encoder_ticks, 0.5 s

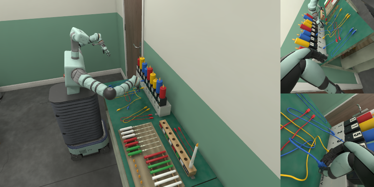R joints 66 73 -57 98 113 -54 -28, 562 -238 94, 21 -6 -98, 32 95 1, 7, tips 12 28 104, 20 47 105, 6 49 105. L joints -1 84 36 127 135 -89 -6, 378 331 239, 18 8 -98, -43 90 0, 81, tips 13 10 103, 18 -89 104, 3 -90 105. Torso joints 190. Base. Camera 144 -1525 1076, 26 76 -60, 95 -32 0
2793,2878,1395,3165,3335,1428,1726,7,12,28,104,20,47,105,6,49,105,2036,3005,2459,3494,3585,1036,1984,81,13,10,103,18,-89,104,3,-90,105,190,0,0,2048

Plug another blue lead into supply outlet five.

2805,2753,1419,2998,3473,1287,1478,0,15,41,100,18,39,102,5,44,103,2035,3005,2459,3494,3585,1036,1984,81,13,10,103,18,-89,104,3,-90,105,190,0,0,2048
